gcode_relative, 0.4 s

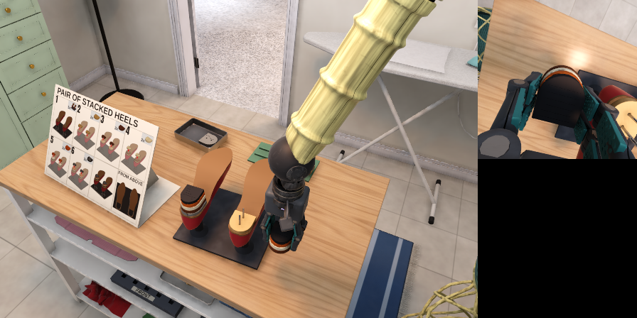R 598 -30 1011, 0 0 -100, 98 -19 0, 53. Base. Camera 582 482 1693, 16 -73 -67, -98 -21 -1

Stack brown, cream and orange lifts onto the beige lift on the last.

G91 G1 X51.3 Y-20.3 Z55.9 A0.1 B-0.2 C0.0 S46.9
